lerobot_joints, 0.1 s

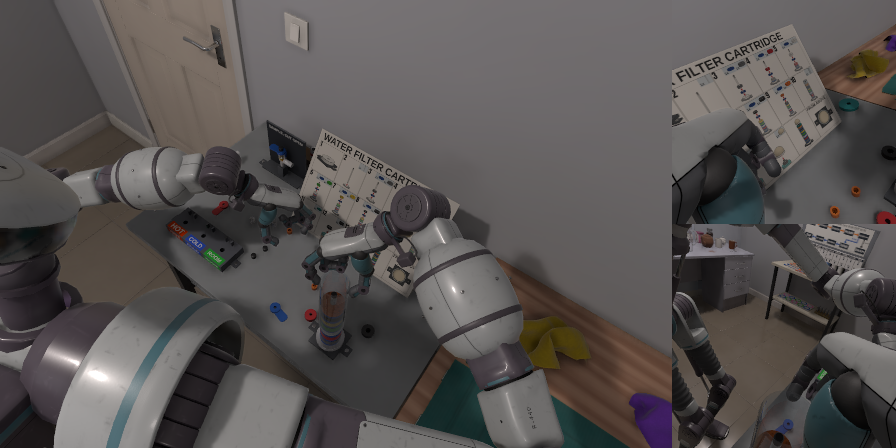R joints 29 77 -7 129 120 -86 -42, 374 -304 290, -31 2 -95, 0 100 3, 37, tips 22 18 144, 23 97 145, 9 55 79. L joints 70 30 -66 119 54 -66 39, 532 -137 173, -24 -23 -94, -71 71 0, 38, tips 23 -18 143, 23 -98 144, 9 -55 93. Torso joints 500. Base. Camera -24 -402 1063, 57 15 -81, 31 -95 4
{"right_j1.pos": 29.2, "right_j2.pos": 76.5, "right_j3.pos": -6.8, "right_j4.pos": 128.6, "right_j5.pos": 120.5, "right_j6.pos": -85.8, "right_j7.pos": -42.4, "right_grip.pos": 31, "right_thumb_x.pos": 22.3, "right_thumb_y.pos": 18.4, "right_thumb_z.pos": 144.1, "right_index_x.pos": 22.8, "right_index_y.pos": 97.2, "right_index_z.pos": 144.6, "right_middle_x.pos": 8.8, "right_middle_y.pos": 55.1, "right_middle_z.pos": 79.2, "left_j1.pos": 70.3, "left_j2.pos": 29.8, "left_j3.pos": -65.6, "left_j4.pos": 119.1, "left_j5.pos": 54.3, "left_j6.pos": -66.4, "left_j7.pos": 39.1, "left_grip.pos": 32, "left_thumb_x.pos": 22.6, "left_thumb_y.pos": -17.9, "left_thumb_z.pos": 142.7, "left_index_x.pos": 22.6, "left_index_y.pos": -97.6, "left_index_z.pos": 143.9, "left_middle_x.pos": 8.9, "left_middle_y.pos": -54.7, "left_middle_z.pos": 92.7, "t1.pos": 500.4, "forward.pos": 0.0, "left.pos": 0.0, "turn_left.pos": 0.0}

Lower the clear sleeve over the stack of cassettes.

{"right_j1.pos": 28.6, "right_j2.pos": 76.5, "right_j3.pos": -6.8, "right_j4.pos": 128.7, "right_j5.pos": 120.0, "right_j6.pos": -85.4, "right_j7.pos": -42.7, "right_grip.pos": 18, "right_thumb_x.pos": 22.4, "right_thumb_y.pos": 25.3, "right_thumb_z.pos": 143.5, "right_index_x.pos": 23.7, "right_index_y.pos": 89.6, "right_index_z.pos": 143.5, "right_middle_x.pos": 8.8, "right_middle_y.pos": 55.1, "right_middle_z.pos": 79.1, "left_j1.pos": 70.3, "left_j2.pos": 29.9, "left_j3.pos": -65.6, "left_j4.pos": 119.1, "left_j5.pos": 54.3, "left_j6.pos": -66.4, "left_j7.pos": 39.1, "left_grip.pos": 32, "left_thumb_x.pos": 22.5, "left_thumb_y.pos": -17.8, "left_thumb_z.pos": 142.7, "left_index_x.pos": 21.9, "left_index_y.pos": -97.6, "left_index_z.pos": 144.0, "left_middle_x.pos": 8.9, "left_middle_y.pos": -54.7, "left_middle_z.pos": 92.9, "t1.pos": 500.6, "forward.pos": 0.0, "left.pos": 0.1, "turn_left.pos": 0.0}
